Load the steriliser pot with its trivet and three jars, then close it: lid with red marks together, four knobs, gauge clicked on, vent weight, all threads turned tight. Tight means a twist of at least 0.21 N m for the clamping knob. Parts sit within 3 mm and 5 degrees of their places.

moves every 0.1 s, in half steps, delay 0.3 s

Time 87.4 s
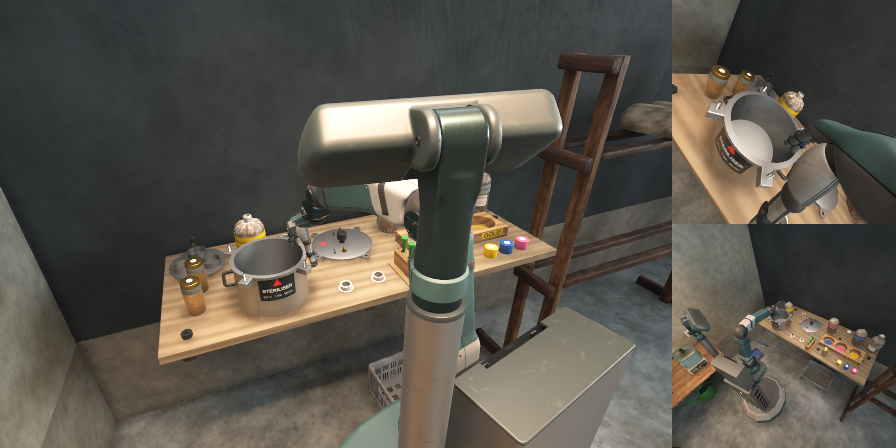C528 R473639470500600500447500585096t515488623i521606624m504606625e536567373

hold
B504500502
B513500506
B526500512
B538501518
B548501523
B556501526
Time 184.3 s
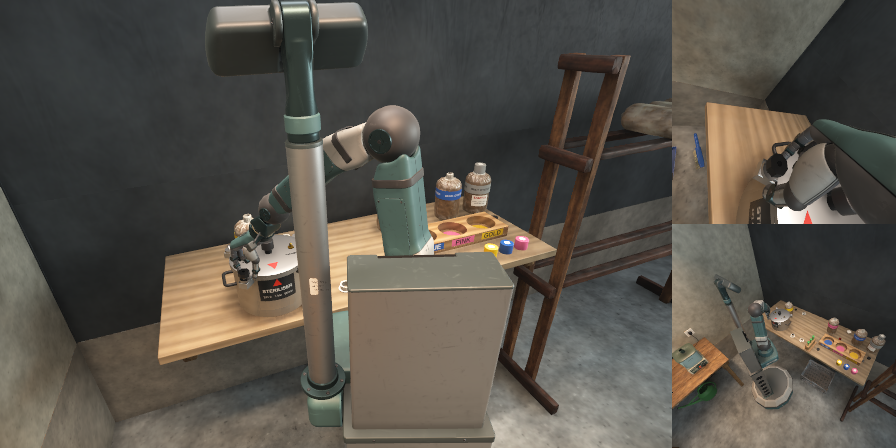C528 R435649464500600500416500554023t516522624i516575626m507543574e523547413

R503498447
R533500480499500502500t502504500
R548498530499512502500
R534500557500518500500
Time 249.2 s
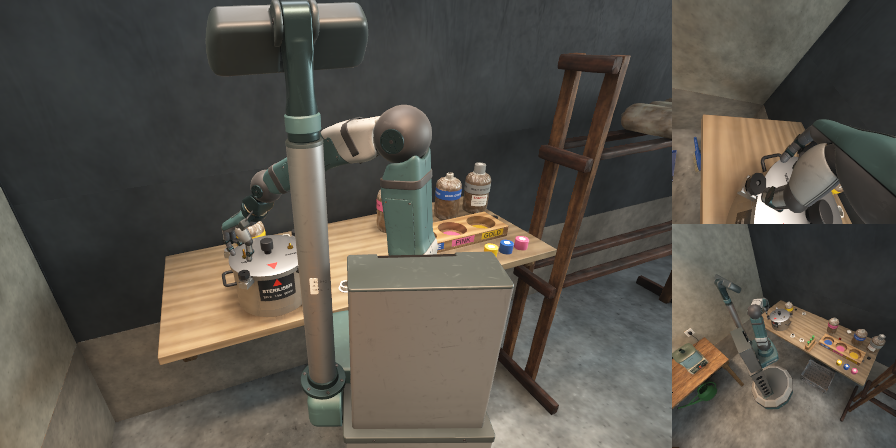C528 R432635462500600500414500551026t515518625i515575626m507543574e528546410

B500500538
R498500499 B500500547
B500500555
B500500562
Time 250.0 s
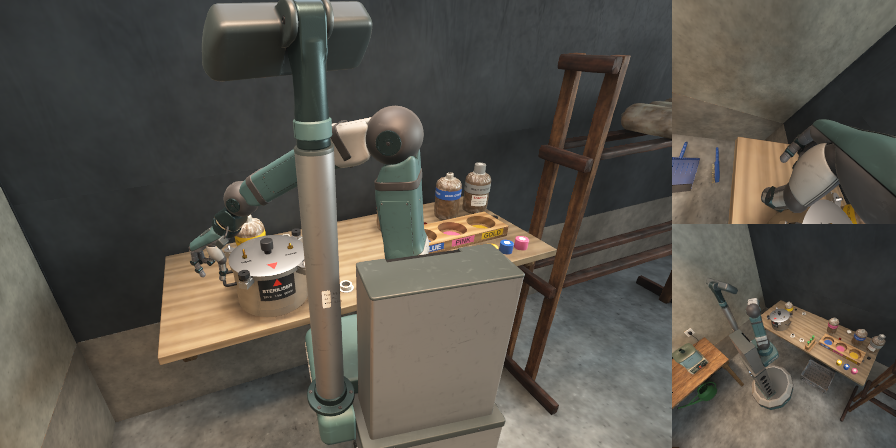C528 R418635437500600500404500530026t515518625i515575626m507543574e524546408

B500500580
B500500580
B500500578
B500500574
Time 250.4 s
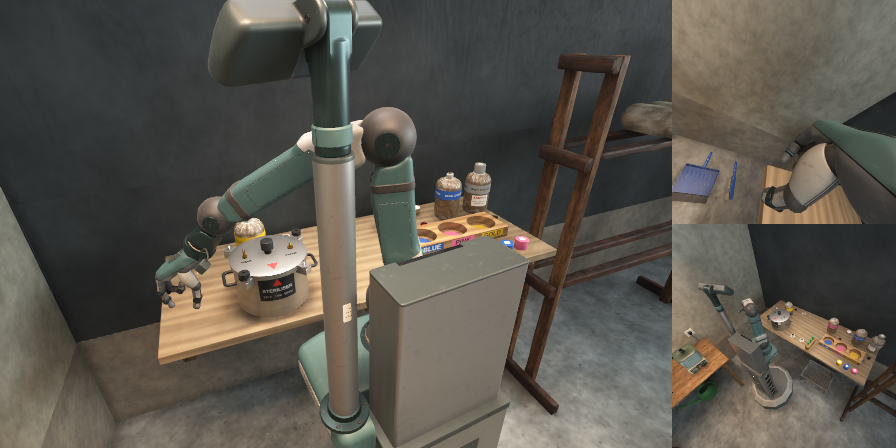C528 R411635409500600500400500506026t515518625i515576626m507543574e521546406

B500500569
B500500564
B500500557
B500500549
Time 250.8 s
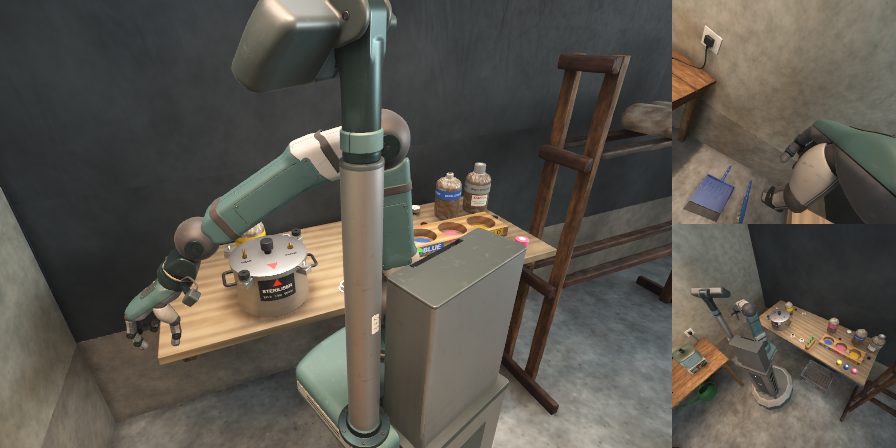C528 R410635381500600500401500483026t515518625i515575626m507543574e518546403

B500500540
R501500502 B500500531
B500500521
B500500510
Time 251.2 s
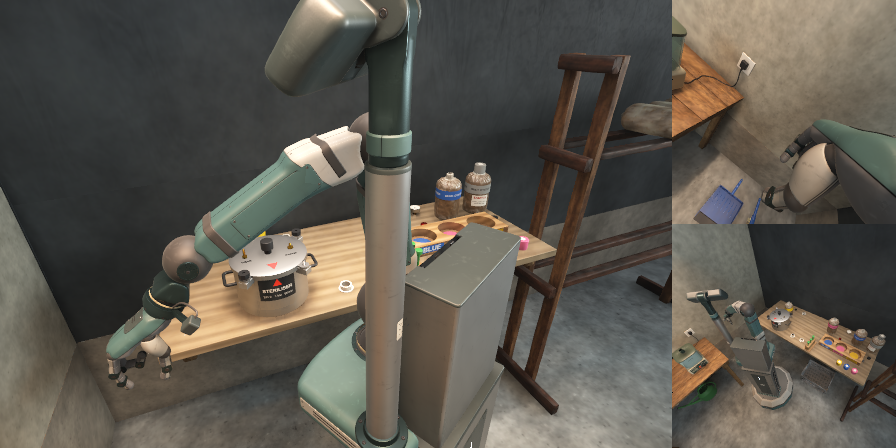C528 R414635361500600500406500467026t515518625i515575626m507543574e516546400

R498500501 B505500502
B518500499
B534500499
B546500499
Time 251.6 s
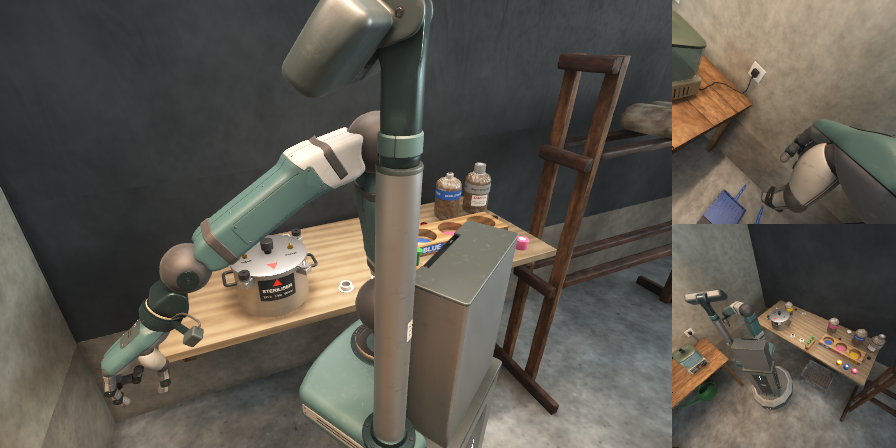C528 R416635355500600500407500462026t515518625i515575626m507543574e516546399

B551500499
B549500499
B540500499
B526500499
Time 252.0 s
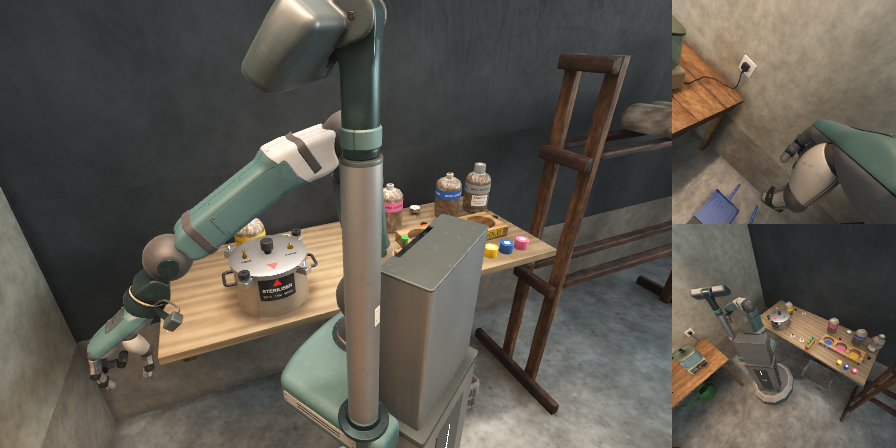C528 R403635365500600500407500463026t515518625i515576626m507543574e505546407

hold
hold
hold
hold
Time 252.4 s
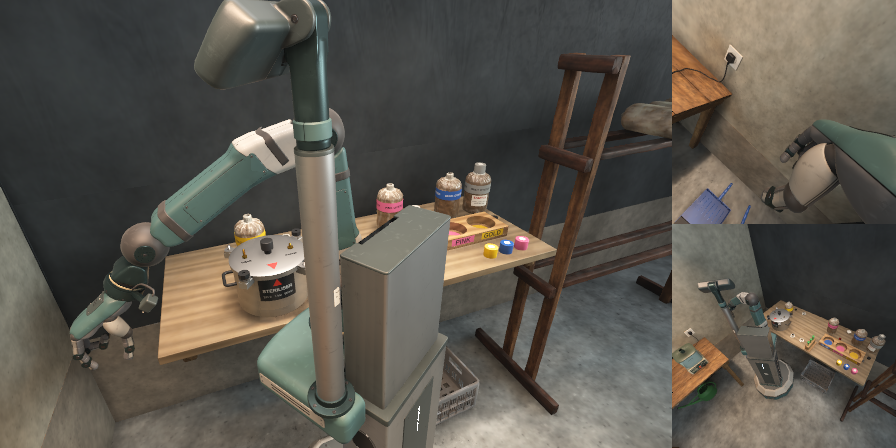C528 R391635375501600500407500463026t515518625i515576626m507543574e492546418

hold
hold
hold
E489500
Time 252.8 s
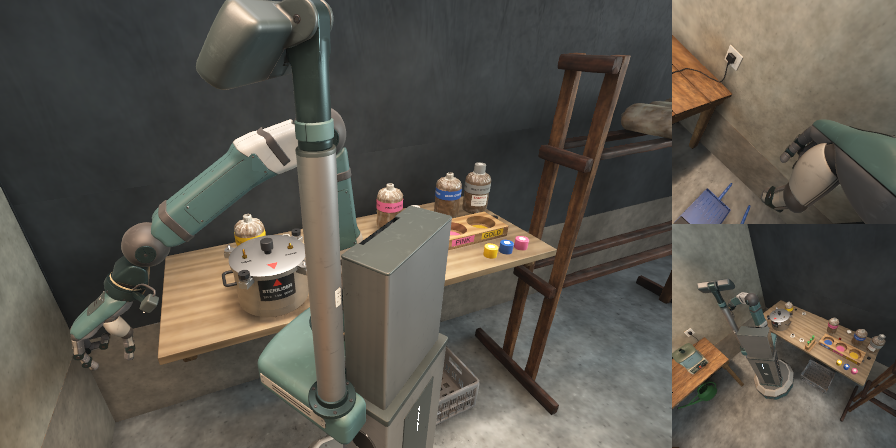C528 R392635374500600500407500463026t515518625i515576626m507543574e492546418

E466500
E433500
E400500
E374500
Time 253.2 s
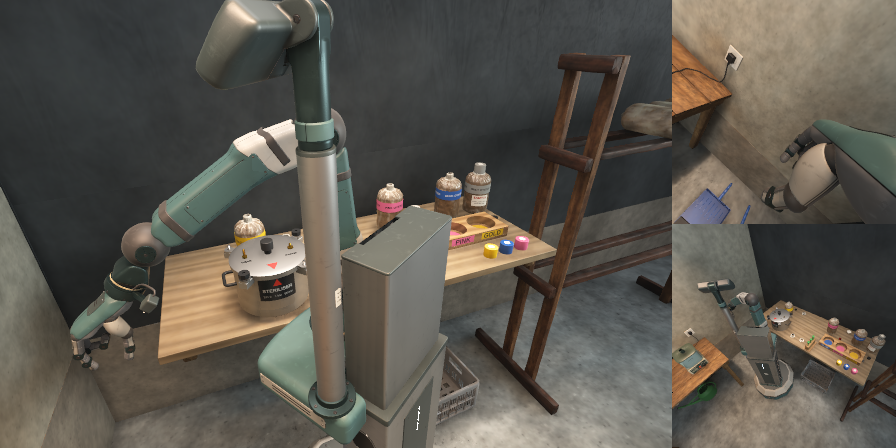C528 R392635374500600500407500463026t515518625i515576626m507543574e492546418

E359500
E357500
E368500
E391500
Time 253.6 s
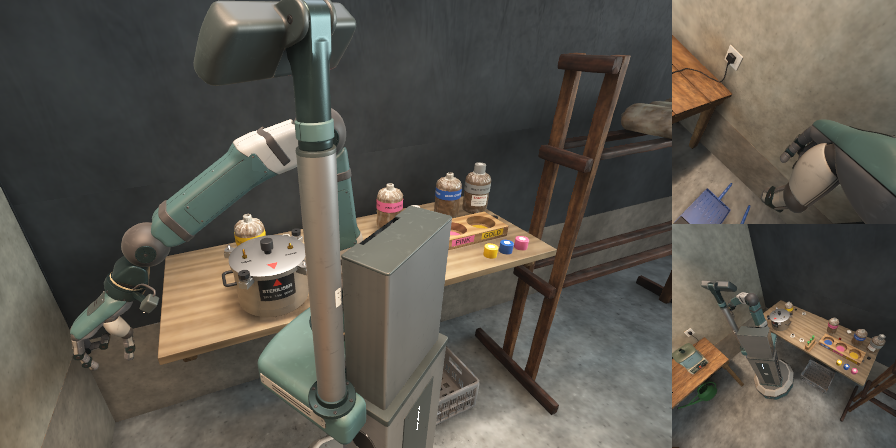C528 R392635374500600500407500463026t515518625i515576626m507543574e492546418

E424500
hold
hold
hold
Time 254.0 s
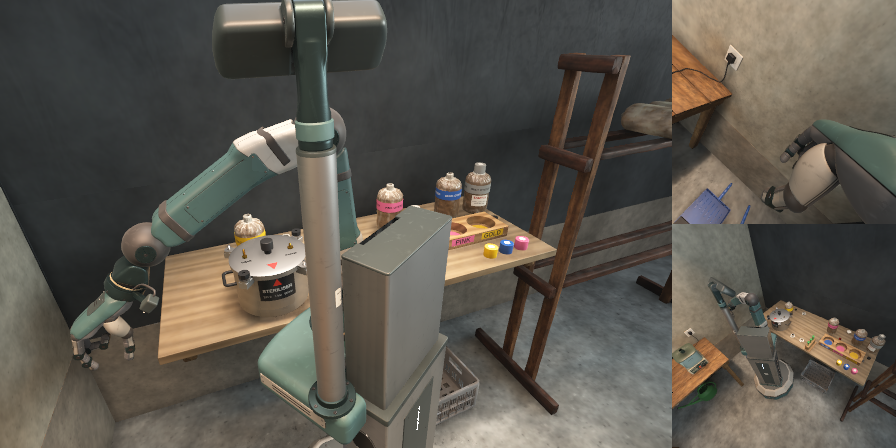C528 R392635374500600500407500463026t515518625i515576626m507543574e492546418

hold
hold
hold
hold
R501500510500502500500t500499500i500501500
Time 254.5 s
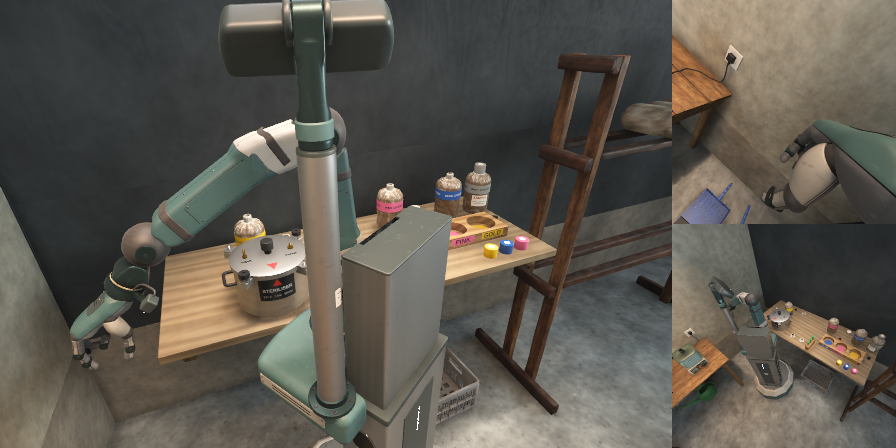C528 R392635374500600500407500463026t515518625i515576626m507543574e492546418

R500498524500506500500
R501496548500512498500
R501496572500518498500
R503496593500524498500
R504494607500528496500
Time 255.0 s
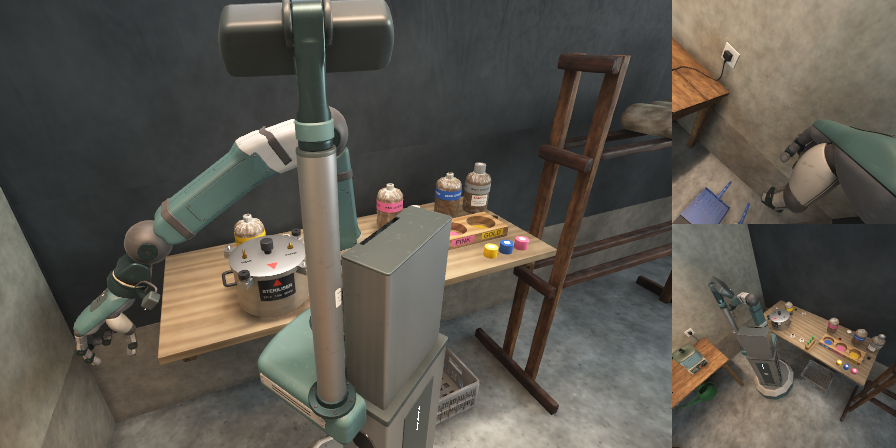C528 R392635378500600500406500466027t515517625i515576626m507543574e493546419

R503494613500530496500
R501494615500530496500
R503496617500532496500
R503496619500532498500
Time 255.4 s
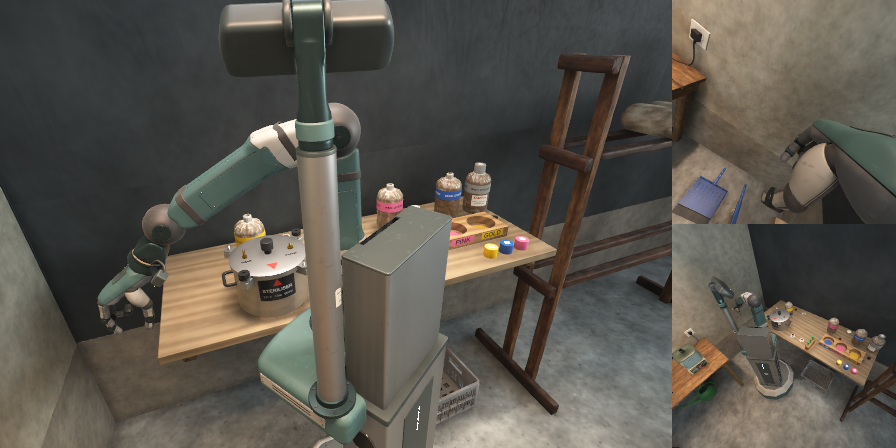C528 R393634397503600499401502484028t515517625i515576626m507543574e498546420

R503496621500532498500
R505498621500532496500
R505498621500532496500
R505498621500532496500
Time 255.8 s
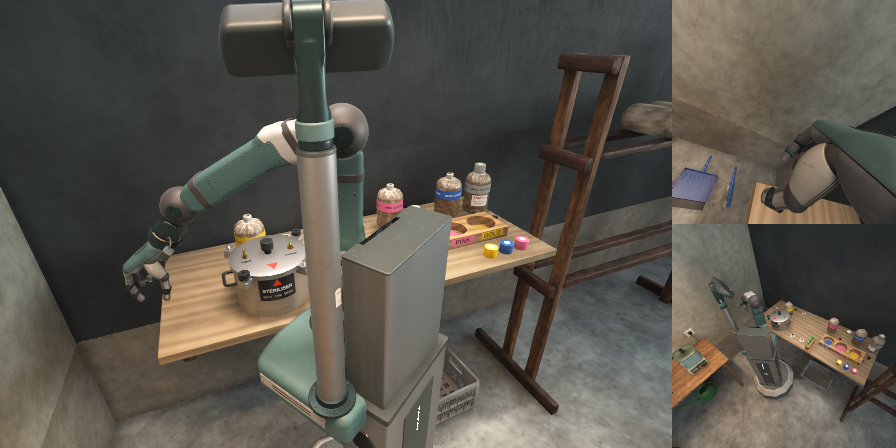C528 R393633420504600497400504507028t515517625i515576626m507543574e502546420

R505496619500530496500
R507498619500530498500
R507498621498530498500
R509498621498530498500
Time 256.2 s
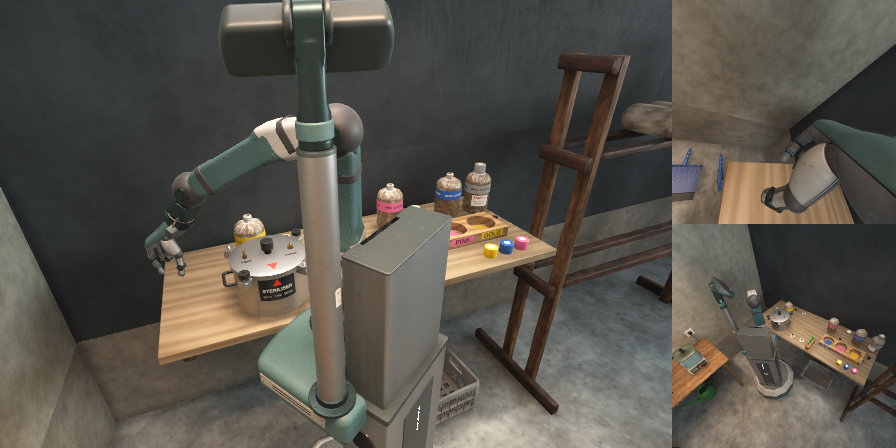C528 R394632444506600495405508531028t515517625i515576626m507543574e499546419

R509498621498528498500
R509498619498528498500
R511498620498526498500
R511498620498526498500
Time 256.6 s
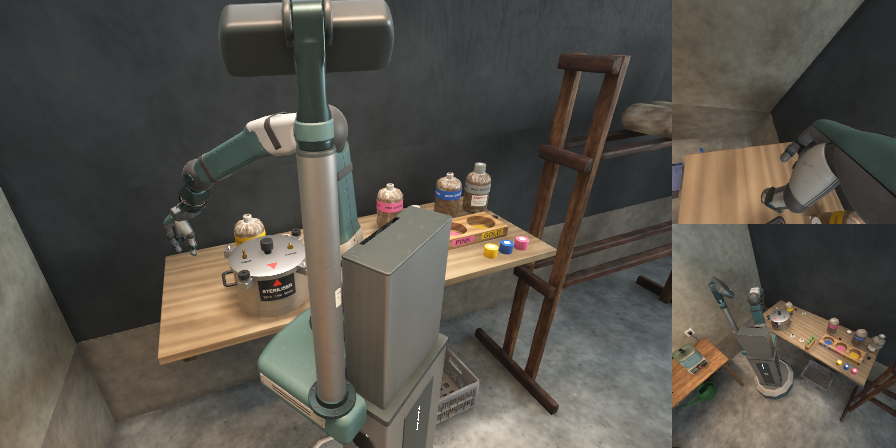C528 R395632468507599492414510551028t515517625i515576626m507543574e493546422

R511498618498526498500
R511498618498524500500
R513500618498524500500
R513502616496524500500
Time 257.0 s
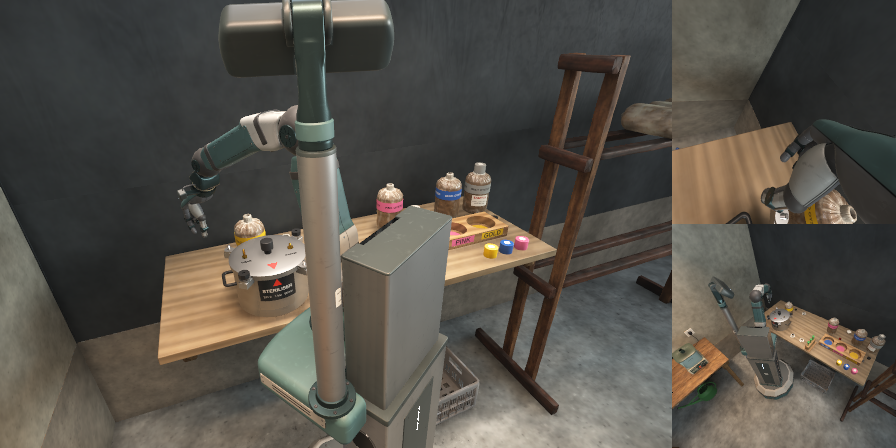C528 R396631492507599488426513566028t515517625i515576626m507543574e484547429

R513506616496522500500
R515510616498522500500
R517514614498522500500
R518518612496520500500
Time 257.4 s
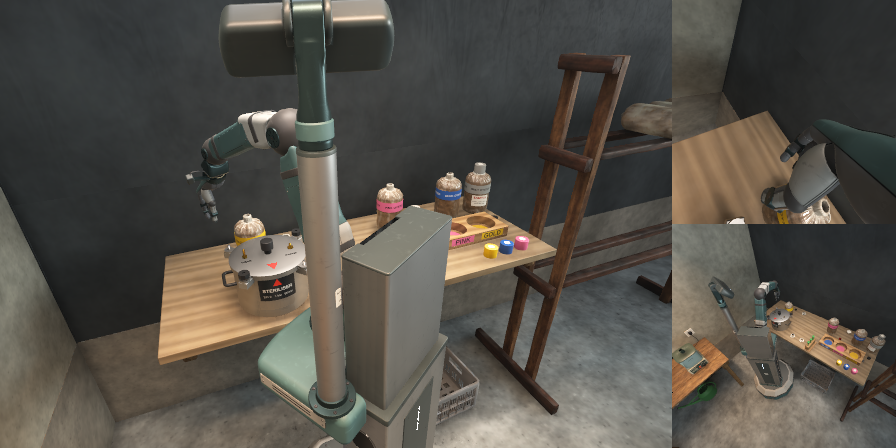C528 R398631516505599484440516578028t515517625i515576626m507543574e476551441

R518526610496520500500
R520534606498520502500
R523544599498518502500
R523556593498518502500
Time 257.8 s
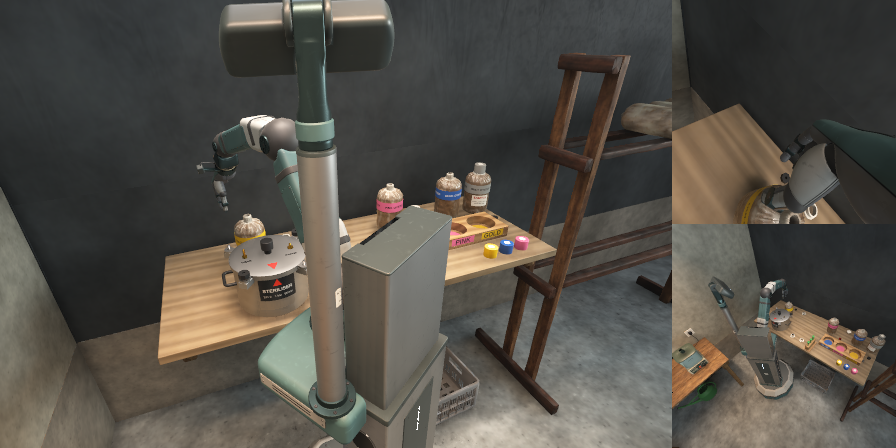C528 R401635540503598480453519586028t515517625i515576626m507543574e469559456

R524570585498516502500
R525578575500516502500
R526586561500514502500
R524592548500512502500
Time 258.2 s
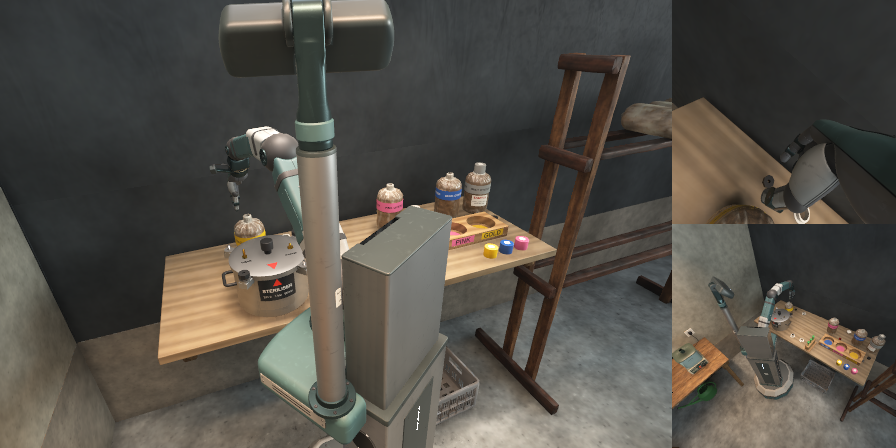C528 R406645561499597477465521591028t515517625i515576626m507543574e465571471

R519588532500508502500
R512578517500504502500
R506554505
R502532498
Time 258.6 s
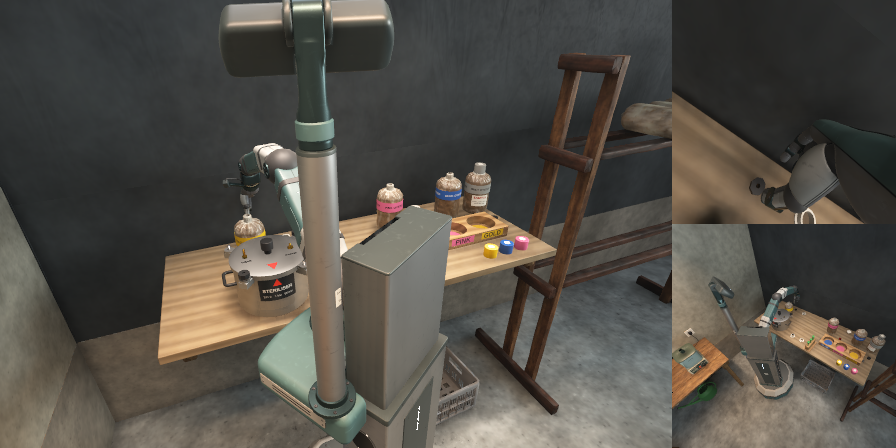C528 R411664573495597476474522594028t515517625i515576626m507543574e464583483

R502514498500500500500
hold
R500500500
hold
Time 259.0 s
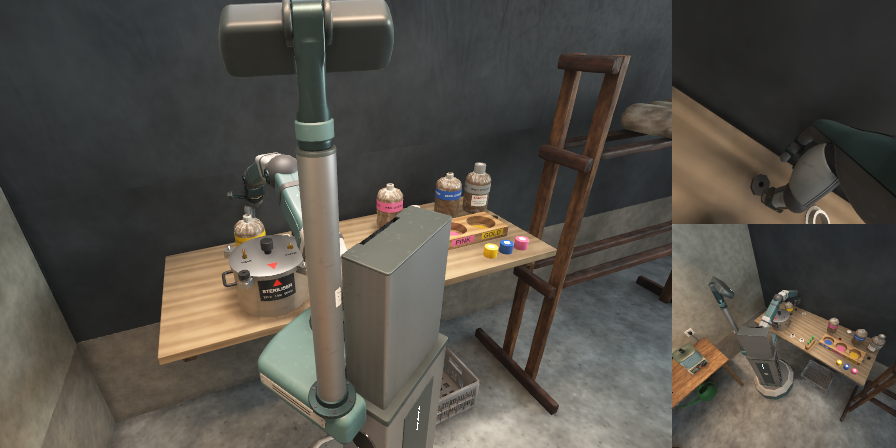C528 R412675574495597476475522594028t515517625i515576626m507543574e463588486

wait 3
R502508498
R504520498
R504534496
R505544492502502502500t500502500i500498500
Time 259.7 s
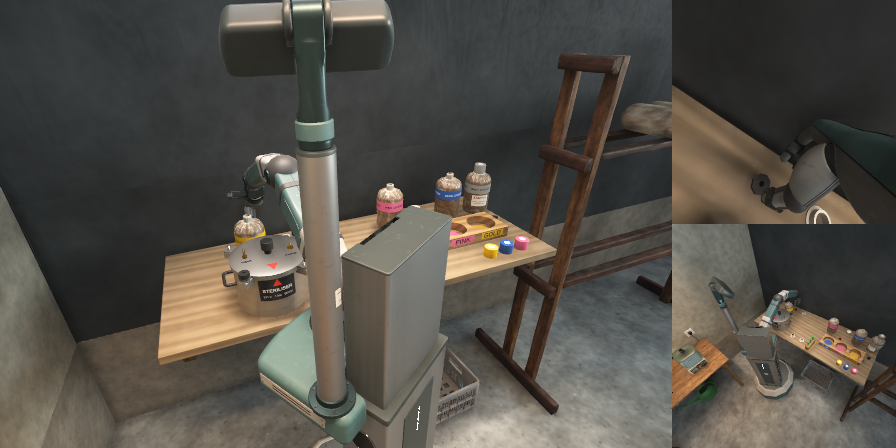C528 R412675574495597476475522594028t515517625i515576626m507543574e463589486

R501546490t500506499i501494499
R499540490500498500500t500501500i500498500
R499532492t500501500i500499500
R498522496
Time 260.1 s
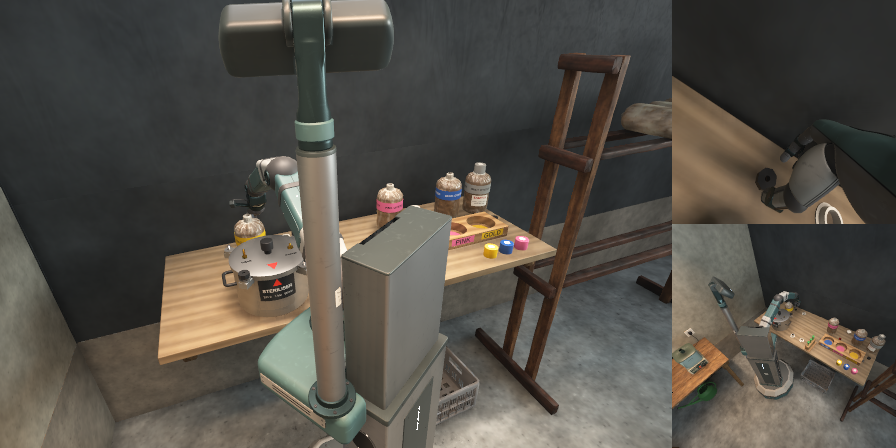C528 R412683573494597476476521595026t515518625i515575626m507543574e463590487

R500512498
hold
hold
Rt500505500i500495500
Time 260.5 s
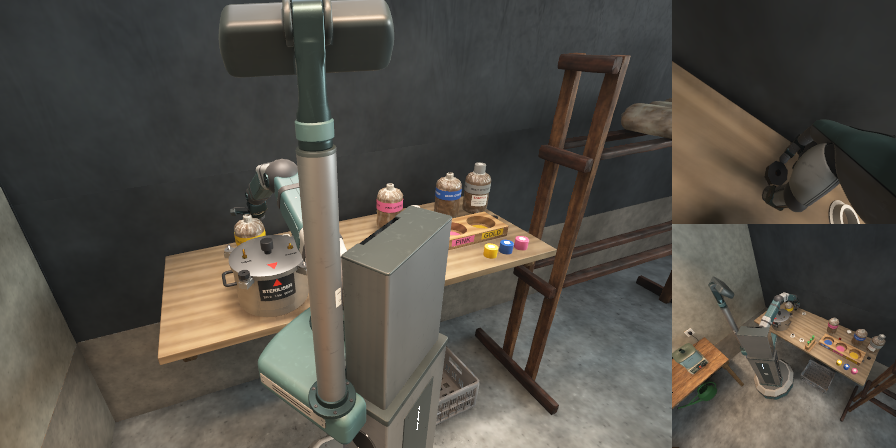C528 R412689571495597476475522594023t515520625i515573626m507543574e462592487

hold
Rt500505500i500494500
Rt500502500i500497500
Rt500504499i501495499
Rt500510498i501490498m500500497
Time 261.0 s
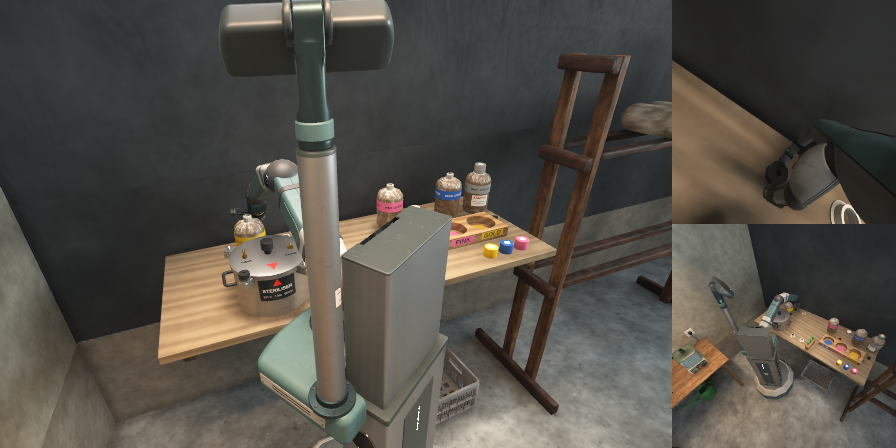C528 R412689571495597476475522594019t515523625i515570626m507543574e462592487

Rt501514496i502487496
Rt501513497m500500497
Rt501514497i502486497m500500497
Ri501486497m500500497
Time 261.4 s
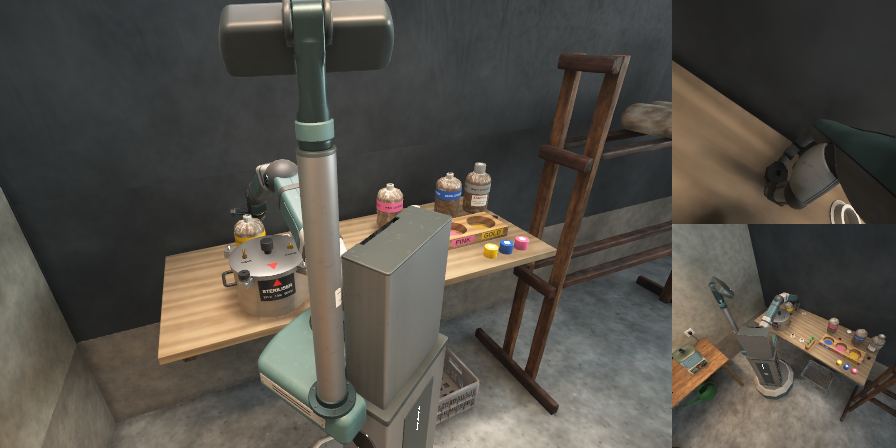C528 R412689571495597476475522594016t515525624i515568626m507543572e462592487

Rm500500497
R500498500
R500490502i502486496m500500497
R501478506
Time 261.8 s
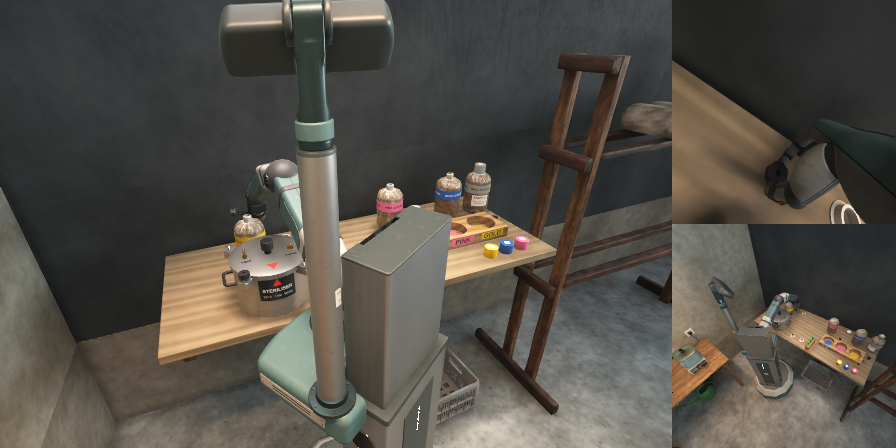C528 R412689571495597476475522594015t515525624i515568626m507543568e462592487

R503458510500502500500m500500497
R503440512
R502420504
R501408492m500501499
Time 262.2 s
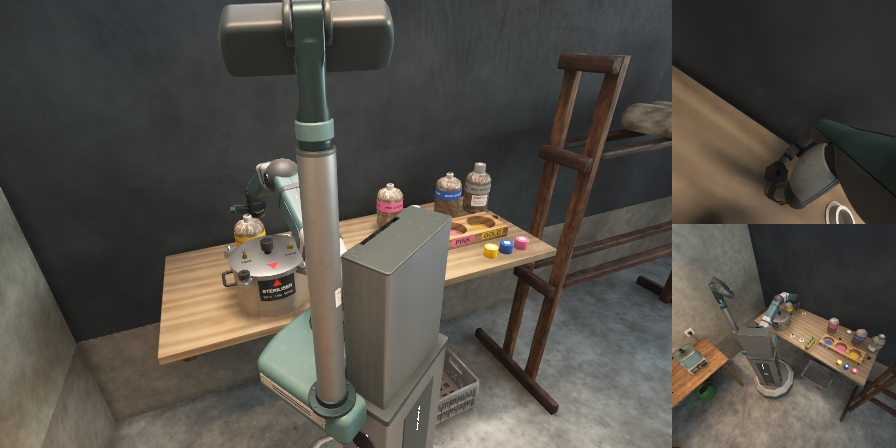C528 R412686572495597476475522594015t515525624i515568625m507543565e462591487

R498400480500498500500
R497400472
R495400463500496500500
R496402455500496500500
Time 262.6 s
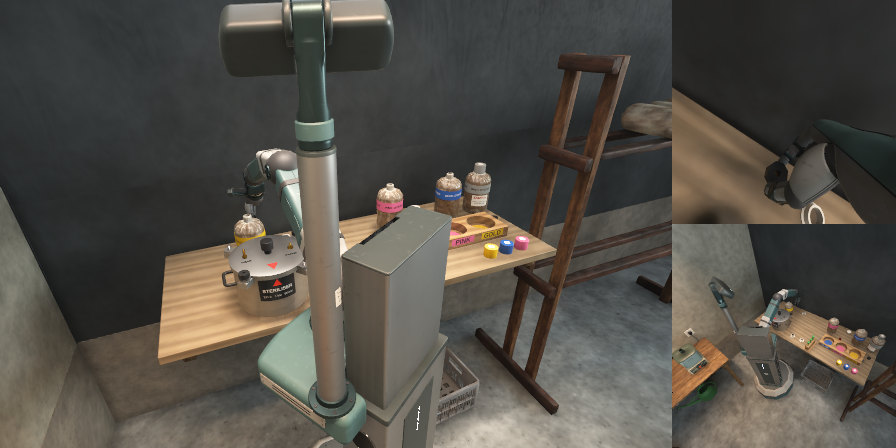C528 R413668572494597477475521595016t515525624i515567625m507544563e464585484

R495406447498494500500
R495410441498494498500
R496420431498494500500
R497430421498492500500
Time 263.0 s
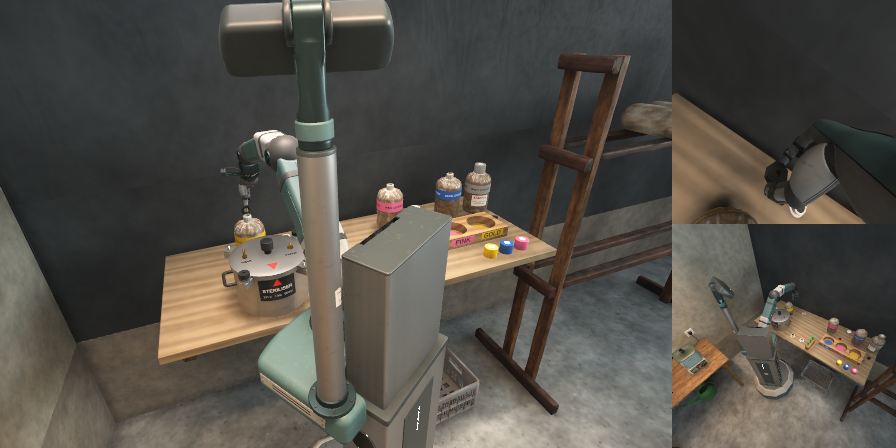C528 R412647563495597477473521594016t515525624i515567625m507544563e467573475

R498442411500490500500
R499456403500490500500
R500470398498490500500
R500482396498488498500
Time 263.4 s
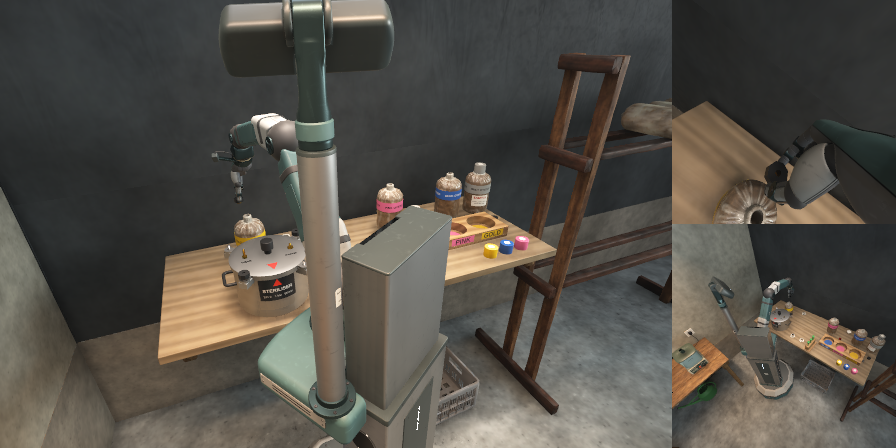C528 R412630548496597476468521592016t515525624i515567625m507544563e471561462

R498502395498486498500
R496522395498486500500
R495542401498488500500
R496556413498488500500
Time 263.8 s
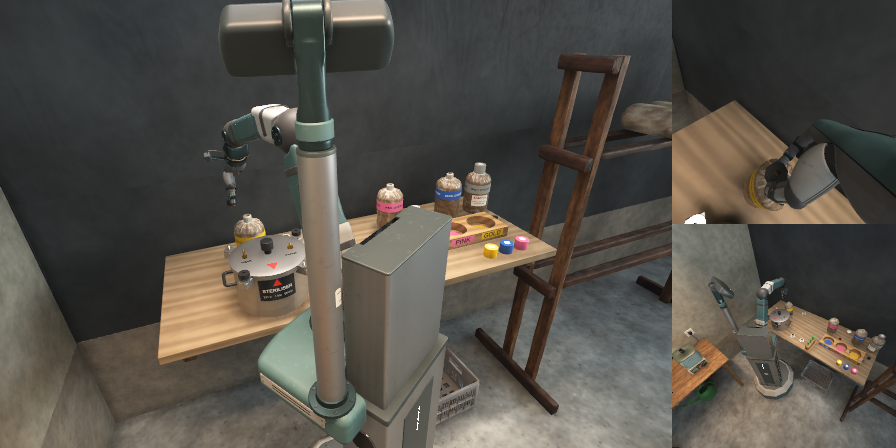C528 R412624526498597476460521589016t515525624i515567625m507544563e478552446

R496564437498490500500
R498562462500494500500
R498550482
R499532494
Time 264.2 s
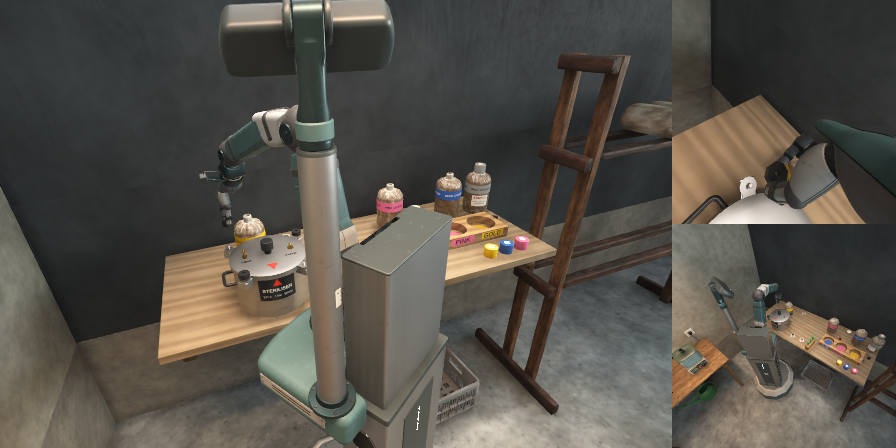C528 R412634506501597476452522585016t515525624i515567625m507544563e484548434

R498516498
hold
hold
hold
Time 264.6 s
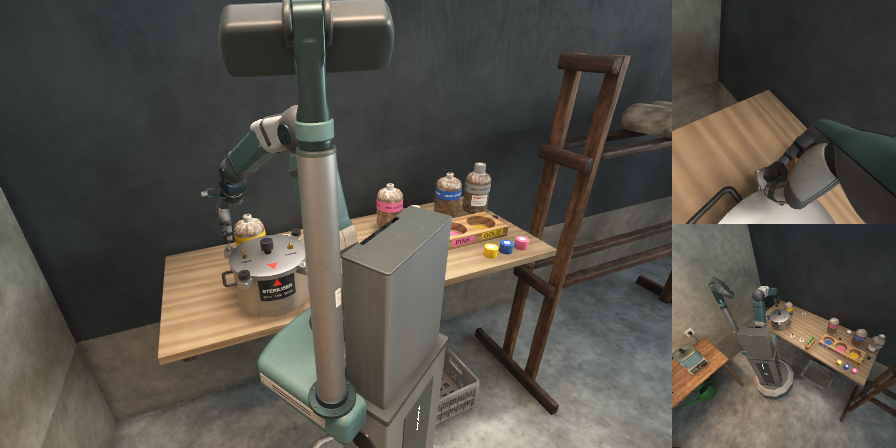C528 R412644503501597476450522584016t515525624i515567625m507544563e483548435

hold
R500502500
R500506500500498498500
R498508500
R498510502
R500510500
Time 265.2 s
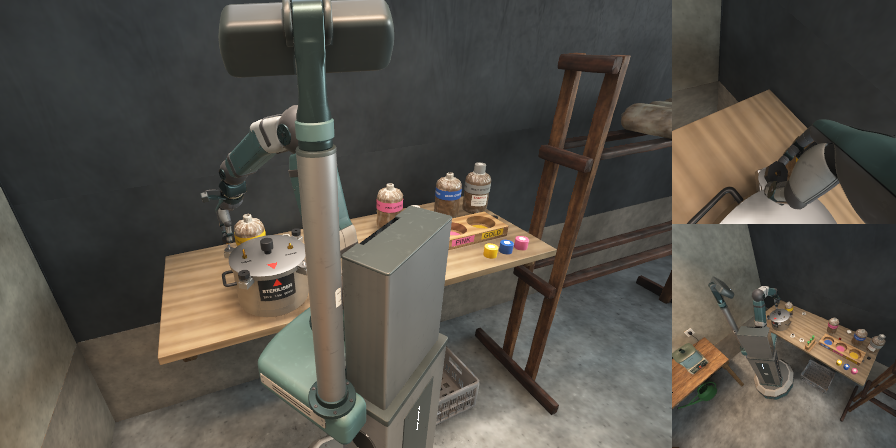C528 R412644503501597476450522584016t515525624i515567625m507544563e483548435

R500510500
R500510500
R500510500
R500510500
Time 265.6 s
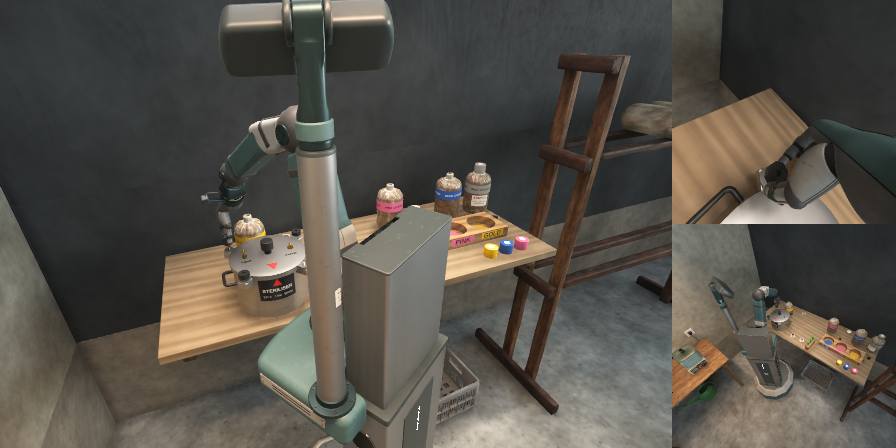C528 R411646503502597476450522583016t515525624i515567625m507544563e482549436

R500510500
R500508500
R500506500
R500508500
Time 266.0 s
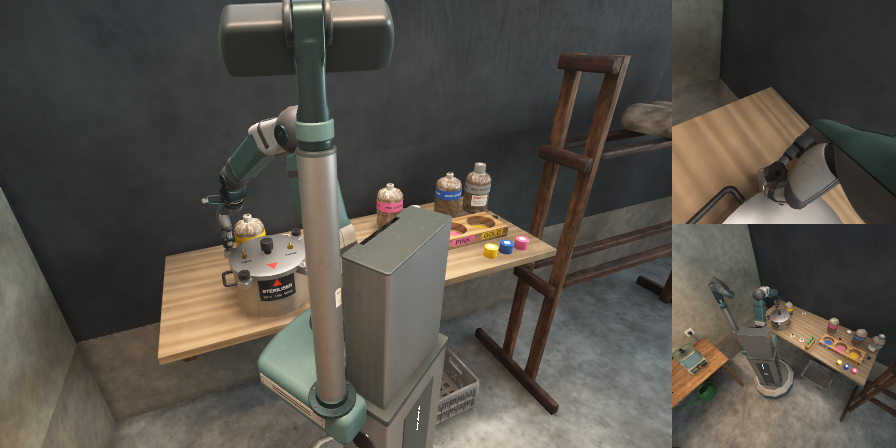C528 R411649503502597476450522583016t515525624i515567625m507544563e481549437

hold
R500500500
hold
hold
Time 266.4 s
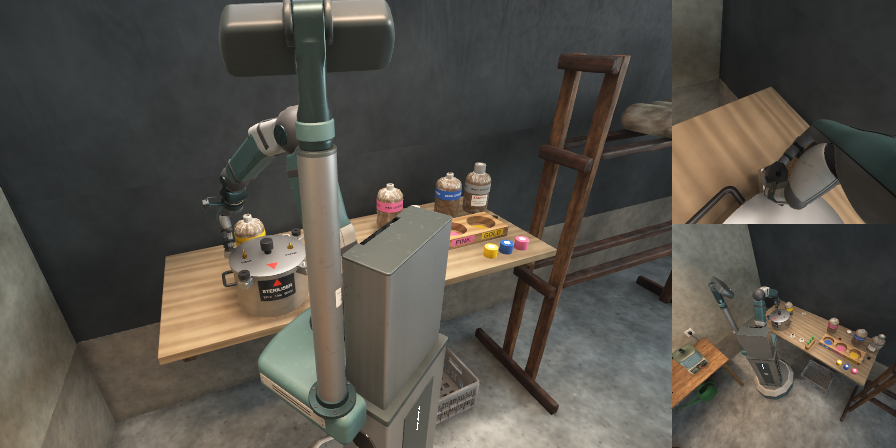C528 R411649503502597476449522584016t515524625i515567625m507544563e481549437

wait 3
R500500498t501507499i501494499
Rt500499500i500499500
Rt500498500i500502500
R500500500t500496500i500503500
hold
hold
Ri500501500m500499503
